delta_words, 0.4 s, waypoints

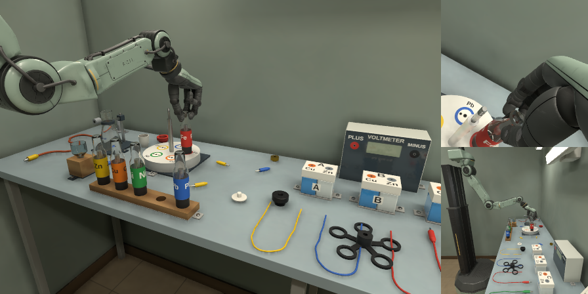R -119 252 935, 1 100 4, 56 -4 83, 14, tips 19 38 148, 31 70 150, 7 71 149, -13 51 67. Base. Camera 427, 0 37 93, 100 1 0

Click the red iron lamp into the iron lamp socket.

R right 1 up 3 away 1 tipaway 0 close 13t504531489i497484494m500487494r500499500 B500500500
